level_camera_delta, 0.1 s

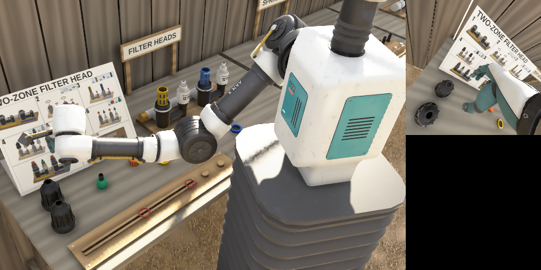R -345 810 829, 1 100 0, -57 0 82, 72, tips 15 4 124, 24 90 125, 6 90 125, -10 40 66, -21 39 60. Base. Camera 987, 4 65 76, 100 -6 0

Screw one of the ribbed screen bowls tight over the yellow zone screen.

R477529488499467501499t500500500i500500500m500500500r500500500l500500500 B500500500
